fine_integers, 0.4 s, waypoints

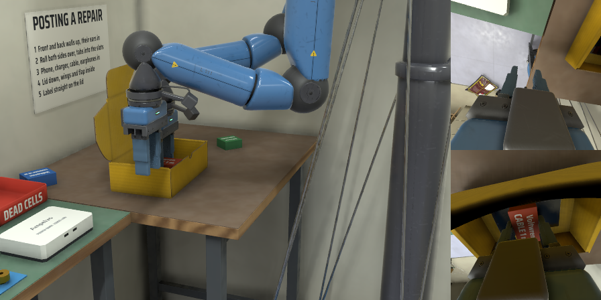R 448 165 43, 0 -1 -100, 14 -99 0, 49. L 333 395 122, 0 0 -100, 13 -99 0, 35. Base. Camera -300 1314 492, 43 -85 -29, -89 -45 0
44840,16485,4324,31287,2181,-72,4893,33316,39538,12173,-31319,-2123,12,3492,0,0,0

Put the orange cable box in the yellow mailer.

44863,16499,3048,31317,2188,-16,6193,33296,39534,12215,-31363,-2129,-5,3492,-23,-74,2
